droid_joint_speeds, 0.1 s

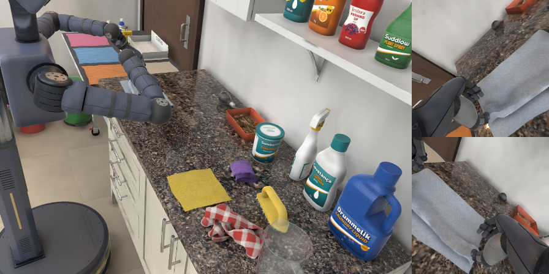R joints 76 22 -75 117 45 -101 83, 485 -8 791, -2 2 -100, 100 3 -2, 37, tips 15 21 124, 21 73 125, 4 72 125, -12 73 122, -28 75 109. L joints 83 66 -82 116 66 -64 42, 532 258 790, -2 0 -100, -97 22 2, 37, tips 15 -21 124, 21 -72 125, 4 -72 126, -13 -73 121, -27 -75 110. Torso joints 674. Base. Camera -82 -1224 1509, 50 66 -56, 84 -53 12

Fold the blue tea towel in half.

[-0.02, -0.13, 0.19, -0.46, 0.51, -0.09, -0.15, 0.61, 0.000, 0.000, 0.000, 0.000, 0.000, 0.000, 0.000, 0.000, 0.000, 0.000, 0.000, 0.000, 0.000, 0.000, 0.000, 0.12, -0.38, -0.02, -0.53, 0.45, -0.49, -0.28, 0.62, 0.000, 0.000, 0.000, 0.000, 0.000, 0.000, 0.000, 0.000, 0.000, 0.000, 0.000, 0.000, 0.000, 0.000, 0.000, 0.000, 0.000, 0.000, 0.00]
